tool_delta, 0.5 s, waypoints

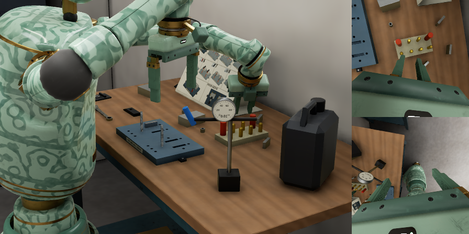R -6 383 1182, -1 100 0, -63 0 -78, 110. L 196 594 1637, -6 90 44, 99 2 11, 30. Base. Camera 716, 0 35 94, 100 1 0

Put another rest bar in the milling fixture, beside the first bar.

R500500500 L468568533472500553500 B500500500
